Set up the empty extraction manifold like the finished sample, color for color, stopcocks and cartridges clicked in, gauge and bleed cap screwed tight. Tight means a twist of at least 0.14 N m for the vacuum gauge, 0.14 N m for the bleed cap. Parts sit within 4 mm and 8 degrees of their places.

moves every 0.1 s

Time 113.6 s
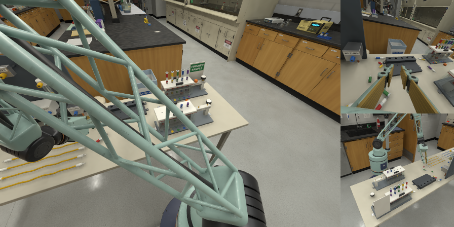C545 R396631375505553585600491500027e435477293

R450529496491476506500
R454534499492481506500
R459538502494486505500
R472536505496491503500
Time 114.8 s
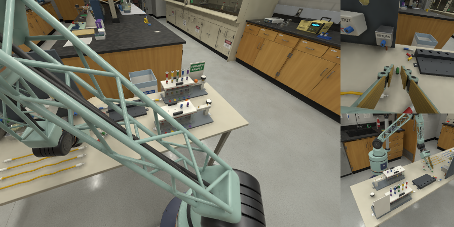C545 R372656378476561575595500530027e424491304

R501502502500501500500
R501504503
R500507504500502500500
R499509505500502500500
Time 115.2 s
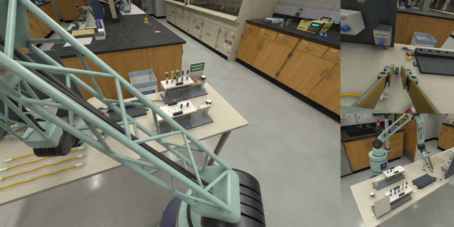C545 R372658379478561576596500528027e422492305

R499511506
R499511505
R499508504
R499506503
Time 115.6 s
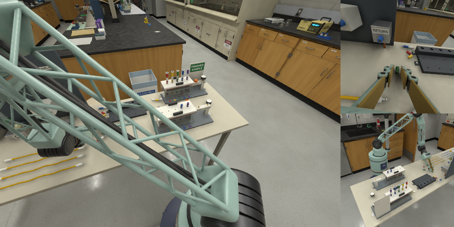C545 R372662381479561576596500527027e419496307

hold
hold
hold
R500500500500501500473
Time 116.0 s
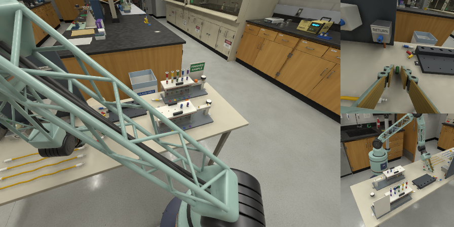C545 R372663381479561576596500527027e419497307

hold
R500500500500500500500
R500500500
hold
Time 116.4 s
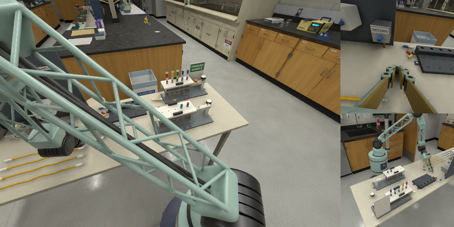C545 R372663381479561576596500527012e419497307

hold
hold
hold
R502489495
R505476490500501501500
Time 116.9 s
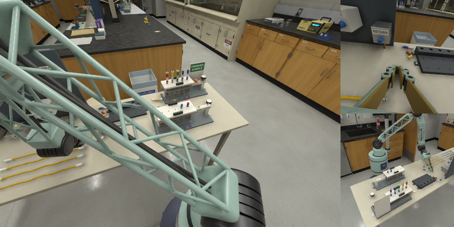C545 R372659380479561576596500527012e420495306

R516463489499505505500
R527459493498510509500
R535461497498516514500
R537468500497523517500
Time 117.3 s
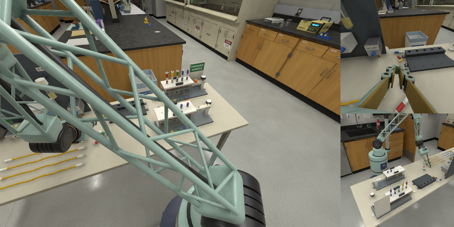C545 R382644377480561577598515514012e433481301

R535476502497526519500
R533481501498527519500
R530484502499527519500
R530484502499527519500
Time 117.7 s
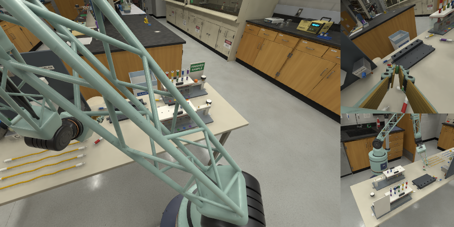C545 R397635378491560580587544477012e442473299

R530485503499527519500
R530487503499526519500
R530488503500527520500
R530487503501527520500
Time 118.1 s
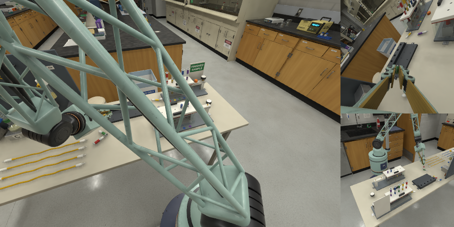C545 R411628379504560580550568446012e448468298

R530488504502527519500
R531489504502526518500
R530489504502526518500
R530489504503527518500
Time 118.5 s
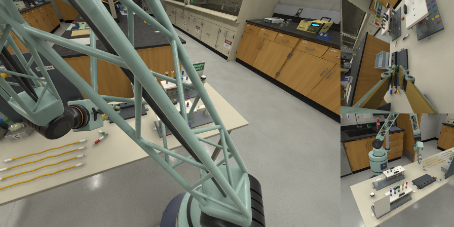C545 R422623380515561578511577437012e455463298

R529490504503528518500
R529490504504528518500
R529491504505527518500
R529492505505527517500
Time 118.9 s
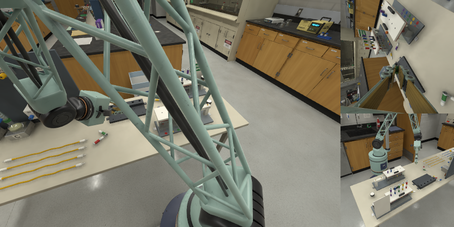C545 R435619382527563572464576447012e462460300

R529491504505527516500
R529492504506528516500
R528493505507528516500
R527493505507528515500
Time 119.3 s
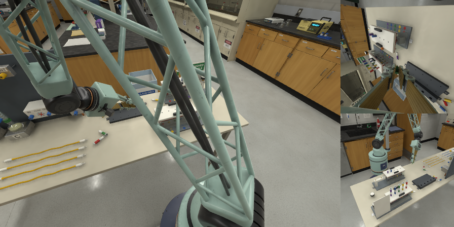C545 R449615384540567563425563480012e468457303

R527493505507527515500
R528493505507527514500
R528494505508528514500
R527494505508528513500
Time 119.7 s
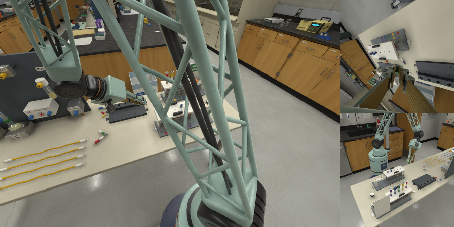C545 R461612386548570552413544521012e476455307

R527494505508528512500
R527495505508528512500
R527497506509529511500
R527497506509529510500
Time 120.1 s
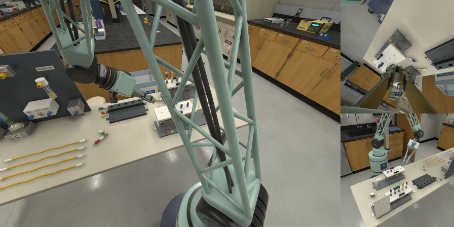C545 R473610389554575539425523562012e483453311

R527497505508529510500
R528498505508528509500
R530500506508529508500
R533502507508530507500
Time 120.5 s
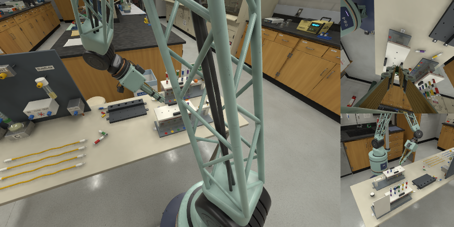C545 R486610391557579523458504591012e490452317

R539507507507529504500
R541514508505527502500
R530521506501518499500
R516525503498509497500
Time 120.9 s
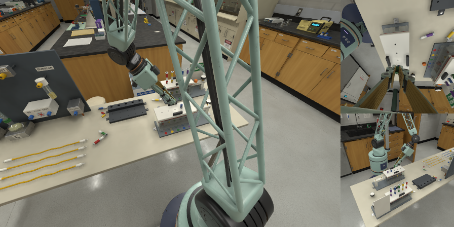C545 R500617394559580505491500600012e494455328

R505523501
R501517500
R500508499
R500502500
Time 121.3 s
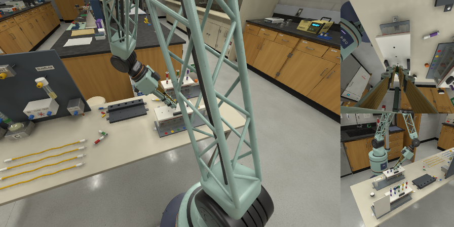C545 R501623394562579505492500600012e489460335

hold
hold
hold
R500501500
R500502500
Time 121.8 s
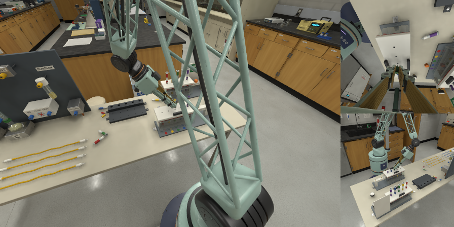C545 R501623394561579505492500600012e490460335

R500503501
R500504501500500499500
R500505500
R500505500
